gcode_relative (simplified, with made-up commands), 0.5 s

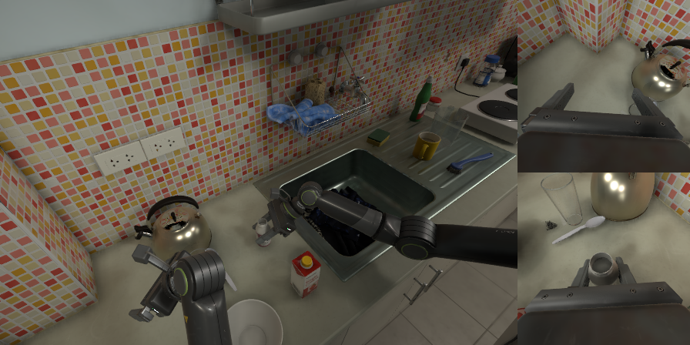R 682 242 49, 27 71 -65, 93 -36 0, 44. L 599 552 194, 57 41 -71, 59 -81 0, 110. Camera 227 488 759, 65 -37 -66, -53 -84 -5

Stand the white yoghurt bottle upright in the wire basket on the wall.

T1 G91 G1 X-0.9 Y0.8 Z0.9 A0.0 B0.0 C0.0 S41.4
